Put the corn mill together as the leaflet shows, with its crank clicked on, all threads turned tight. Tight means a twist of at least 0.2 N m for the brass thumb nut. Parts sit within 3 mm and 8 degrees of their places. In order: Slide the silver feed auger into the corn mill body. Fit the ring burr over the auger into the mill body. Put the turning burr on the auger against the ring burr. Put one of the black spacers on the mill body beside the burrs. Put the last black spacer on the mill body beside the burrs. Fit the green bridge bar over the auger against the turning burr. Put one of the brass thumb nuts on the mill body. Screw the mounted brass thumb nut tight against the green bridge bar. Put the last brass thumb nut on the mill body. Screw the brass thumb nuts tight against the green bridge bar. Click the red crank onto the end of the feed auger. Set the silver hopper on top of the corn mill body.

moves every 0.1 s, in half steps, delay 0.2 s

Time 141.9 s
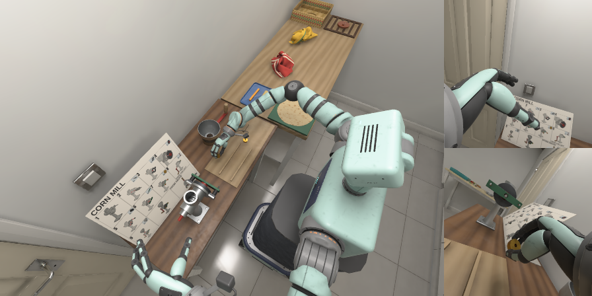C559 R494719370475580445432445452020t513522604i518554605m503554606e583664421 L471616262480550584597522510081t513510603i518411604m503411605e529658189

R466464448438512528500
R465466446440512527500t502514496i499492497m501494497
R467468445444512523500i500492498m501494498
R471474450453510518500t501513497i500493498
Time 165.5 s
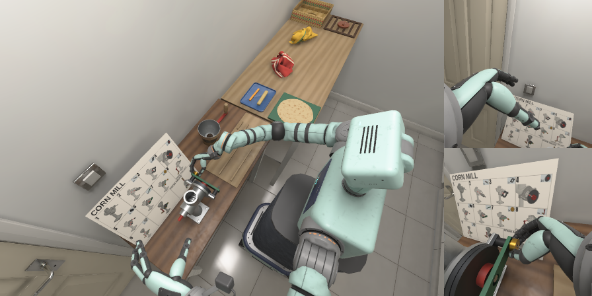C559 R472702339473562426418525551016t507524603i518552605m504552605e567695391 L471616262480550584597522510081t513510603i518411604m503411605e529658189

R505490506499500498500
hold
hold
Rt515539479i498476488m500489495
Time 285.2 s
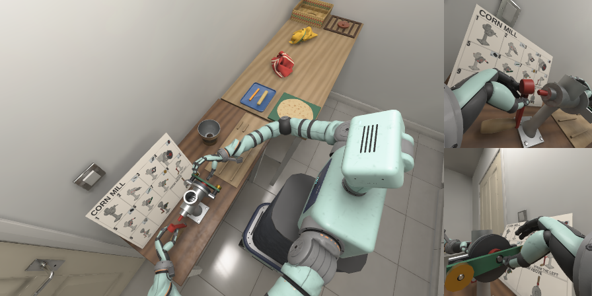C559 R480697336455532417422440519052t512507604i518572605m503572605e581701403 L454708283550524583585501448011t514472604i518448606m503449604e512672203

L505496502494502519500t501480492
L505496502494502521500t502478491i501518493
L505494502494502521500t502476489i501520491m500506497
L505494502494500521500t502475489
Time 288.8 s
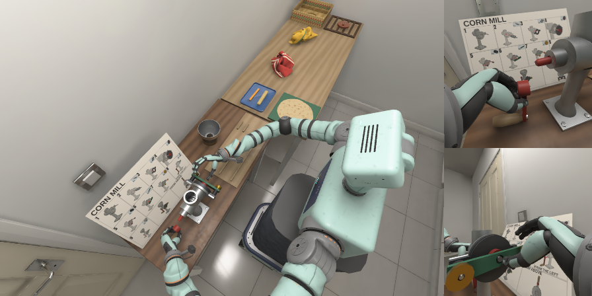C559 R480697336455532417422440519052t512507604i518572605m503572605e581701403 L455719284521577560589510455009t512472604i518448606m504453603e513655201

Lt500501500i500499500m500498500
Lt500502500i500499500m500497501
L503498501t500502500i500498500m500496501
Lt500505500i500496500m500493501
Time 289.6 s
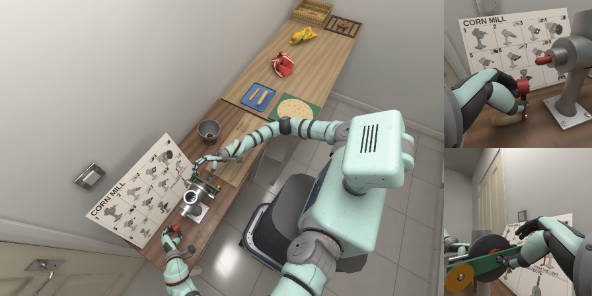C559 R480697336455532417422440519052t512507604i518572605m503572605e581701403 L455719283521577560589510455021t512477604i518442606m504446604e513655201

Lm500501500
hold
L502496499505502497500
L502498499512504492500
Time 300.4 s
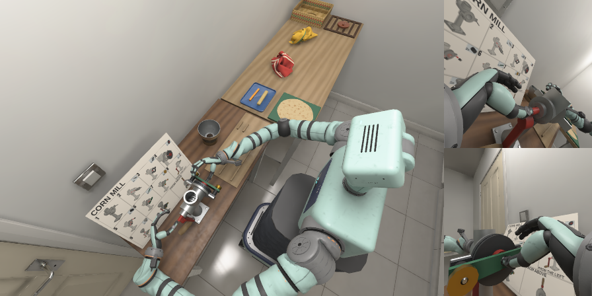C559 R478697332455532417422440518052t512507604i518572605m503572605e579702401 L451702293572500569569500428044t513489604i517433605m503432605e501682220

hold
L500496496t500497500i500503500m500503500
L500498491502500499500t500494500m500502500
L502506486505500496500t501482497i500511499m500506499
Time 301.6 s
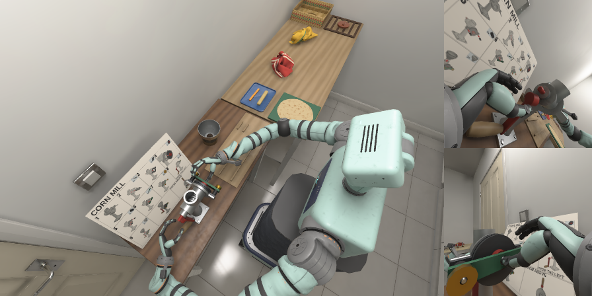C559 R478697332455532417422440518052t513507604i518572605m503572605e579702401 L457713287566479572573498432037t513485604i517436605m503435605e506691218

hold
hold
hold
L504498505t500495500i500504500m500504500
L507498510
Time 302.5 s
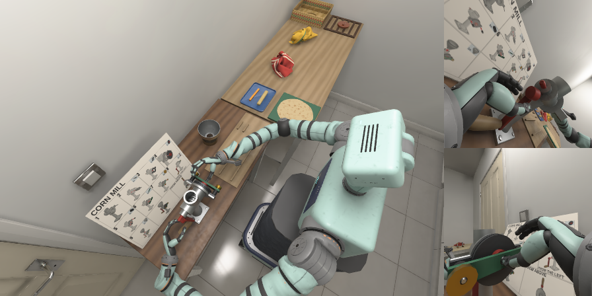C559 R478697333455532417422440518052t513507604i518572605m503572605e579702401 L459715288566476572573498432029t513481604i517440605m503440605e508693218

L512498516t499502500i500499500m500501500
L508498512498502501500t499502500
L505498506t499505501m500499501
hold
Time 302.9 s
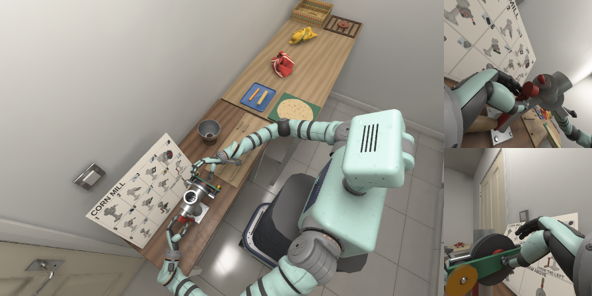C559 R478697333455532417422440518052t513507604i518572605m503572605e579702401 L462716293567478571572499431022t513477603i517443605m504442605e508694217

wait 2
Lt500495500i500504500m500505500
hold
Lt500495500i500504500m500505500
Lt500496500i500504500m500506500
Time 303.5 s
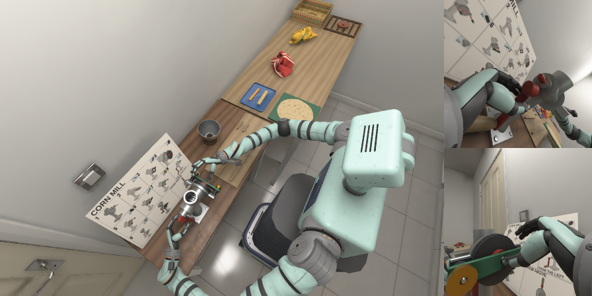C559 R478697333455532417422440518052t513507604i518572605m503572605e579702401 L462716293567478571572498431026t513480604i517442605m503442605e508694218

Lt500497500i500504500
Rt501506500 Lt500501500i500504500m500501499
Lt501488497i500506498m500504498
Lt503476490i500512495m500507496
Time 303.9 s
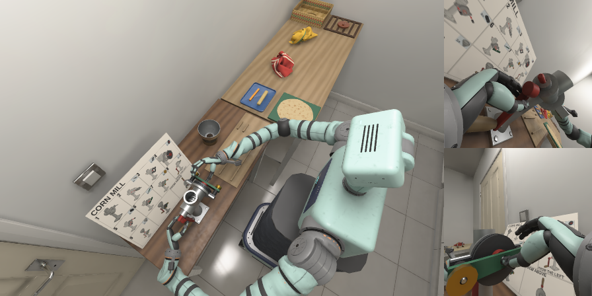C559 R478697333455532417422440518052t513507604i518572605m503572605e579702401 L462716293567478571572498431016t512475605i517447605m503447606e508693218

Lt504467484i499518492m500511495
Lt504470485i499518492
Lt504470486i499520492m501512495
Lt504471486i501520491
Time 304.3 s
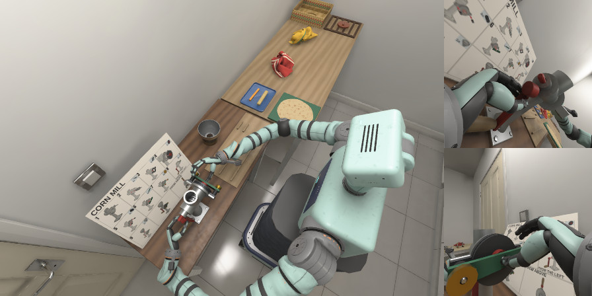C559 R478697333455532417422440518052t513507604i518572605m503572605e579702401 L462716293567478571572498431012t513473604i517448605m503448605e508694218

hold
hold
Lt503472486i499519492
Lt503472487i498518492m500511495
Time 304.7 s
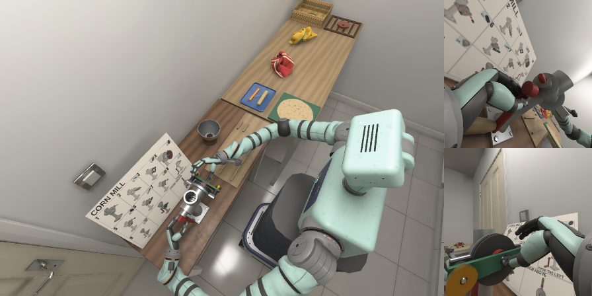C559 R478697333455532417422440518052t513507604i518572605m503572605e579702401 L462716293567478571572498431012t513472604i517448605m503448605e508694218

L501496497t503473488i499517493
L499496494
L495494489t504474488
L491492482497498504500t503474488m501510496
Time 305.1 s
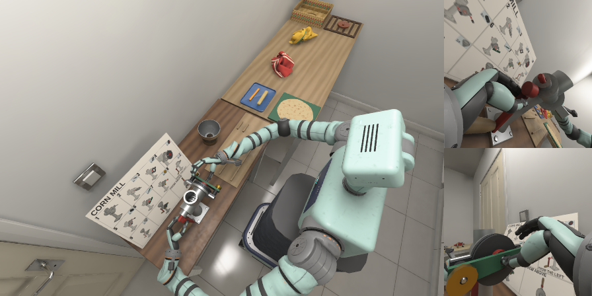C559 R478697333455532417422440518052t513507604i518572605m503572605e579702401 L462716293567478571572498431012t512473604i515448605m503448605e508693218

L489490477490494507500
L486486476486488511500t503475489i501516493
L486484476481486516500
L489482477477484518500t503476490i500516494
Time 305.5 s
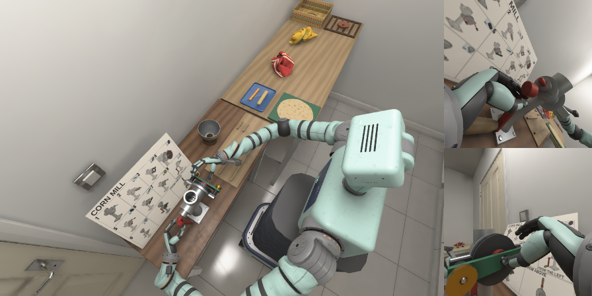C559 R478697333455532417422440518052t513507604i518572605m503572605e579702401 L459715289566482573574498432012t512472604i516448605m502448605e508691216

L490480480477484518500i499515494
L493476486478484515500
L497474495480486514500t503477490
L503476501486490511500
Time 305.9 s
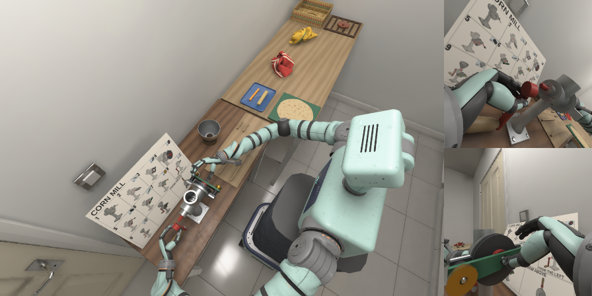C559 R478697333455533417422440518052t513507604i518572605m503572605e579702401 L456713285558502581581497442012t512473604i517448605m503448606e510683208

L504478505491494509500
L506486504t503475489i500517494
L505490502t504474488i500517493m501511495
L503494501
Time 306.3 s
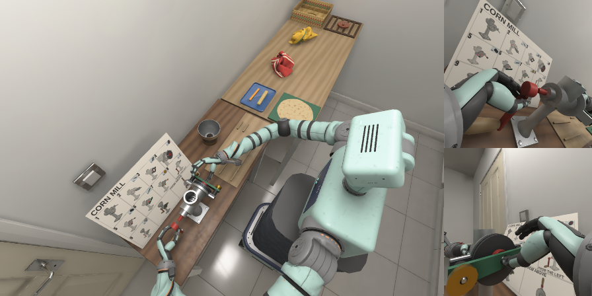C559 R478697332455533417422440518052t513507604i518572605m503572605e579702401 L455709284551516585586498449012t512473604i516448605m503448606e512675203

hold
Lt503475489
hold
hold
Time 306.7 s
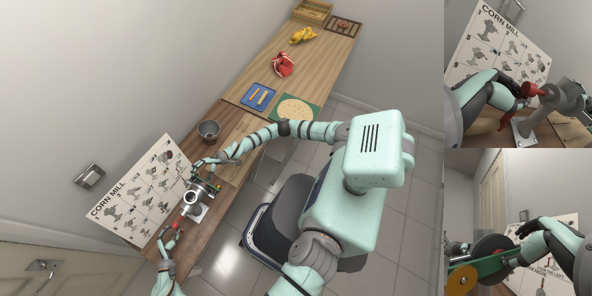C559 R478697333455533417422440518052t513507604i518572605m503572605e579702401 L455708285550517585586499449012t512473604i516448605m503448606e512674203

L504494503
L507494505502498504500i501516493
L508494507503498505500
L507494505503500505500
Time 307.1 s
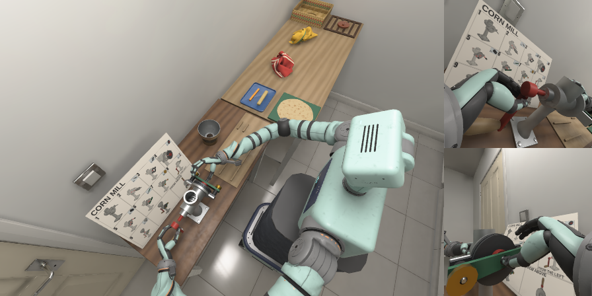C559 R478697333455533417422440518052t513507604i518572605m503572605e579702401 L456708285551517585586499449012t512473604i516448605m503448606e512674203

L504496505
L504496505503500501500
Lt503474488
Li500517493
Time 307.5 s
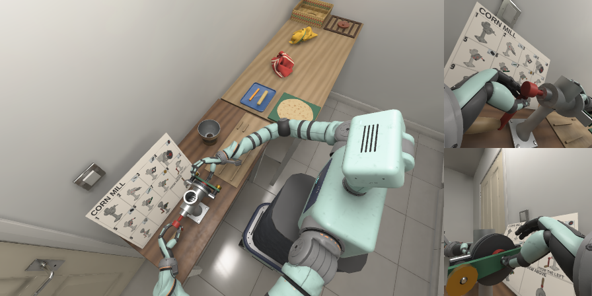C559 R478697333455533417422440518052t513507604i518572605m503572605e579702401 L456708286549517585586502450012t512473604i517448605m503448606e513675203

hold
Lt504473488
L503496501498500501500
L503496501497500499500
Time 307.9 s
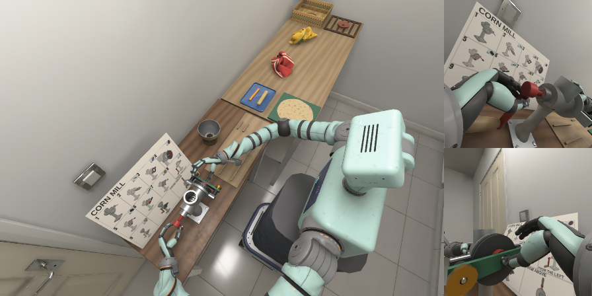C559 R478697333455533417422440518052t513507604i518572605m503572605e579702401 L456708287549516586586503450012t512473604i518448605m503448606e513675203

L505496502t504474489i499516494
L506496504497500499500
L507496505
L507496505t504475489i498515494
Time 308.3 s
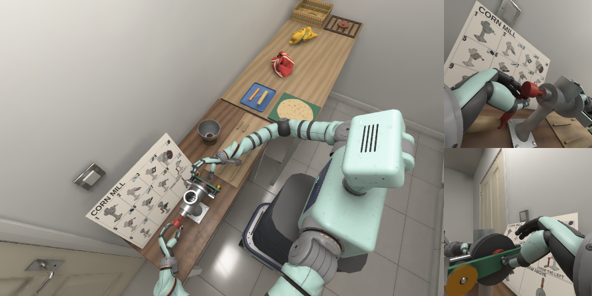C559 R478697333455533417422440518052t513507604i518572605m503572605e579702401 L457708287549516585586502450012t512473604i518448605m503448606e513675203

L505496506t504476490i498514495
L505496506t504477490i498513495m501510495
Rt501507500
L504496500t503477491
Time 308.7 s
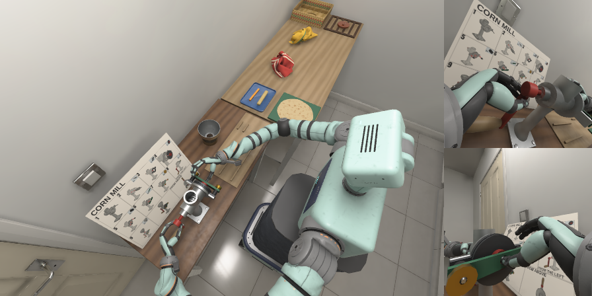C559 R478697333455533417422440518052t513507604i518572605m503572605e579702401 L457708288550517585586501450012t512473604i518449605m503448606e513674203

hold
hold
L504496503
L504496505t504476490
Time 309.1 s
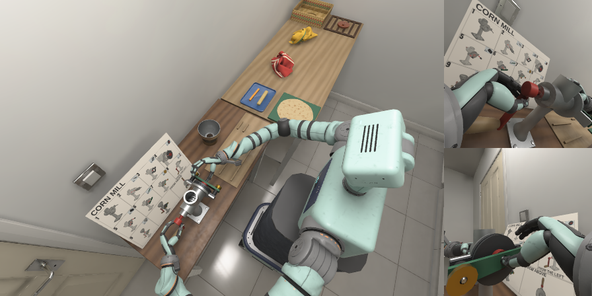C559 R478697333455533417422440518052t513507604i518572605m503572605e579702401 L458708288549517585586501450013t512473604i517448605m503448605e513674203

L507496505e499512503
L507496505
L504496505t504475489i499515494m501511495
L504496505
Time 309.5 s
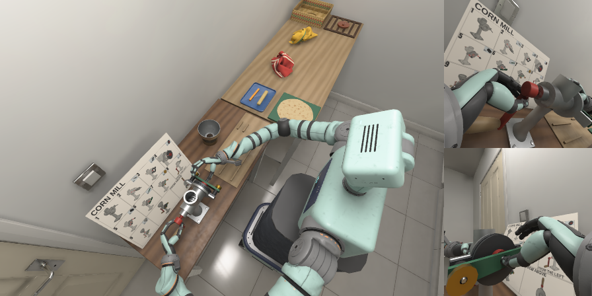C559 R478697333455533417422440518052t513507604i518572605m503572605e579702401 L458708289550517585586501449013t512473604i517448605m503448605e513675203

hold
Lt504474488i501516494
Lt504473488
Li500516493
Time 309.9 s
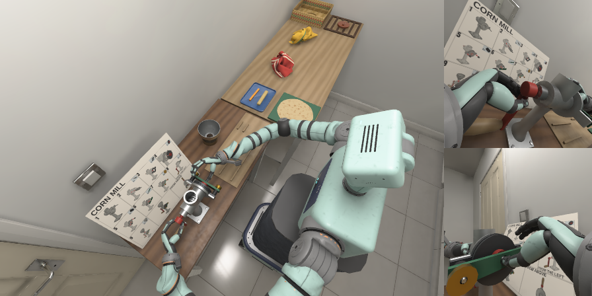C559 R478697333455533417422440518052t513507604i518572605m503572605e579702401 L459708290550517585586501450012t512473604i516449605m504448605e513676203

Lt503479492i498512495m500509496
L504492500t501493498i499504499m500503499
L504486498500500500500t500501500i500499500m500499500
L502480499i501499500m500499500
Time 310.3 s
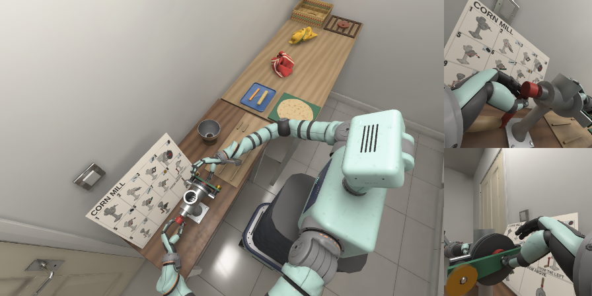C559 R478697333455533417422440518052t513507605i518572605m503572605e579701401 L458708290550517585586501450012t512473604i518449605m504448606e513676203

L503476501t501501500i500498500m500498500
L504476498t501501500i500498500m500498500
Rt500506500 L504478498t502503500i500498500m500496500
L504482500i501499500
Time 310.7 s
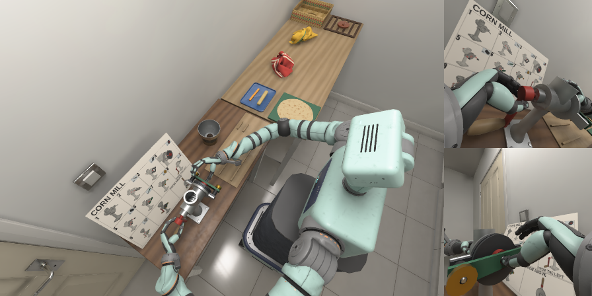C559 R478697333455533417422440518052t513507605i518572605m503572605e579702401 L458705290550517585586501450018t511476604i518445605m504446606e513674202

L504486500t505501499i501500499
Lt503499499
Rt501506500 Lm500501499
Li499500500
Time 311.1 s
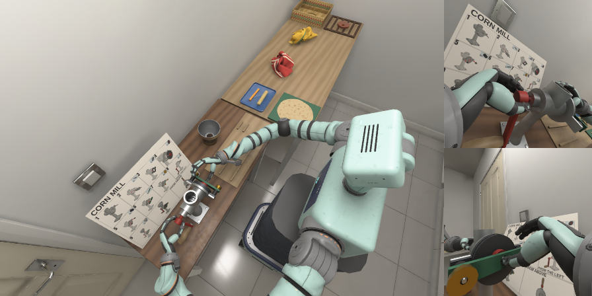C559 R478697332455533417422440518051t512507605i518572605m503572605e579702401 L459702290550517585586501450025t512480604i518443605m504442606e513671201

Lt500496500i499501500m500503499
Lt500491499i499505500m500505499
Lt500487497i499507498m500505498
Lt500486496i500508498m500506498
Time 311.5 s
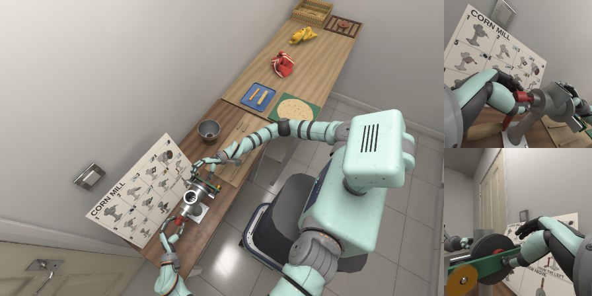C559 R478697333455532417422440518051t513507605i518572605m503572605e579702401 L459702290550517585586501450024t514479604i518443605m504443605e513671201

Rt501505500 L503496501498500501500t500483495i500510497m500507498
L503496501495500503500m500507498
L503496501490500507500t501482495i499511497m500508498
L504494503488500508500t501482494
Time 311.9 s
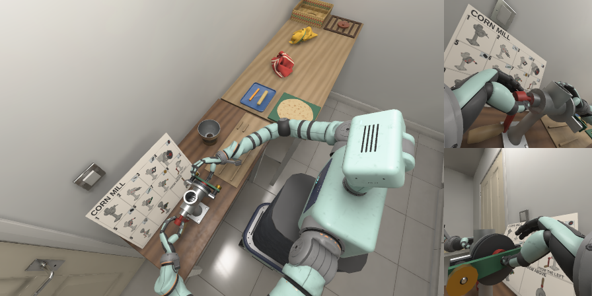C559 R478697333455533417422440518051t513508605i518572605m503572605e579701401 L459702290550517585586501450021t514477604i518444605m504443605e513671201

L504494503486500509500
L504494505486500509500
L507494505488500508500t500485495i500510497
L507496505490500507500t500486496i500509498
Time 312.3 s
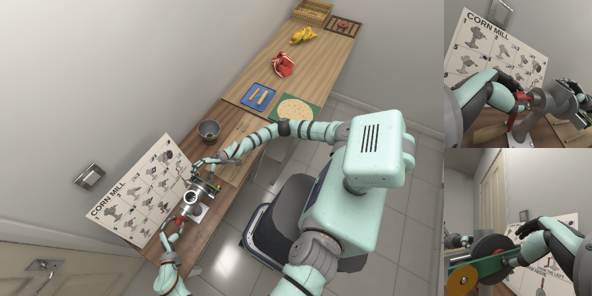C559 R478697333455533417422440518051t513507605i518572605m503572605e579701401 L459702290548527583586501450020t514477604i518444605m503444606e513667201

L504496505t500487497i500508498m500507498
Rt500505500 Lt499488497m500506498
Lt499489497i499506498
Lt499490497i499505498m500505498
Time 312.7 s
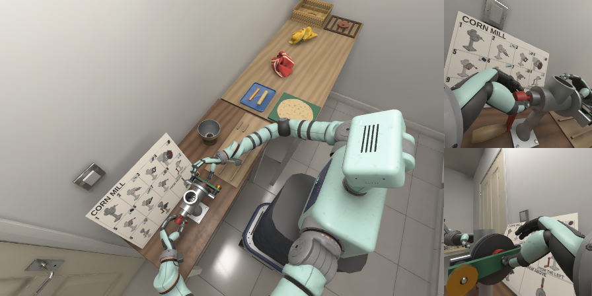C559 R478697333455533417422440518052t513507605i518572605m503572605e579701401 L459701290547535581586502450021t514477604i518445605m503444606e513664201

Lt499493498i500503499m500503498
Rt500504500 L503498501503504496500t500498500i500501500m500501500
L502500499506508495500t500501500i501500500m500499500
L497500495512510492500t500501500i500499500m500499500
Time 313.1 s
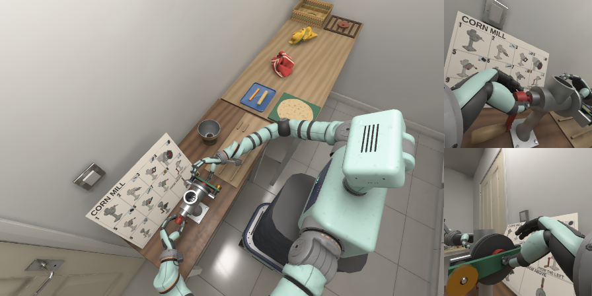C559 R478697333455532417422440518052t513507605i518572605m503572605e579702401 L459701291547535581586502449021t513478604i517444605m503444606e513664201

L492502488513512489500t500502500i500498500m500498500
L483502479515518486500t500502500i500498500m500498500
L475502476521520483500t500505500i500495500m500493500
L462504501523520482500t499509500i500491500m500490499
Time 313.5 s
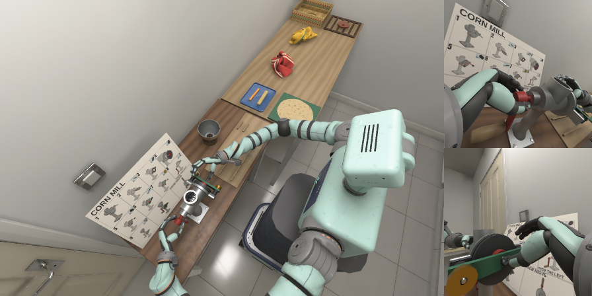C559 R478697333455532417422440518052t513507605i518572605m503572605e579702401 L458702289555526580582500443025t514480604i518443605m503442606e511668203

L460504528521520483500m500492499
L479502535515516486500
L498498523509510491500
L508494512
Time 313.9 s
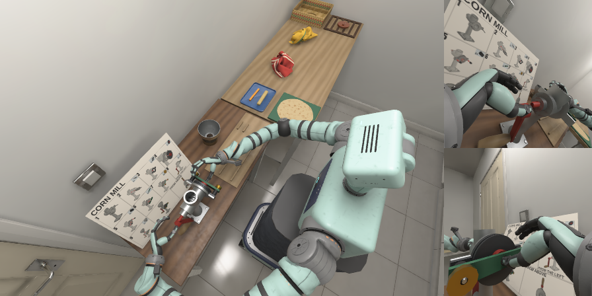C559 R478697332455533417422440518052t512507605i518572605m503572605e579702401 L451703289569506572572500431041t513487604i518435605m503433605e503680216

L510494506
L506496504500500500500
hold
hold
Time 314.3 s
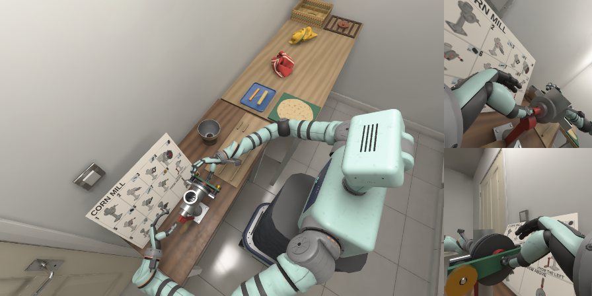C559 R478697332455532417422440518052t512507605i518572605m503572605e579702401 L451702292572500569569500428044t513489604i518433605m503432605e501682221

hold
Rt501504500
hold
hold
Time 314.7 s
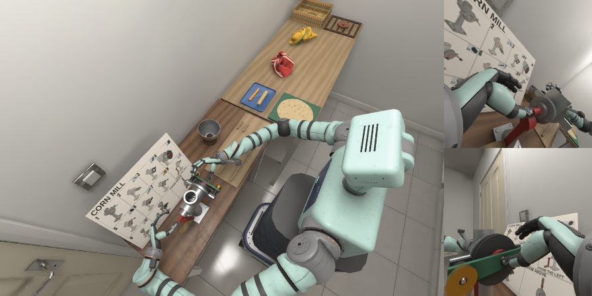C559 R478697333455532417422440518052t512507605i518572605m503572605e579702401 L451703293572500569569500428044t513489604i518433605m503432605e501682221

hold
hold
hold
hold
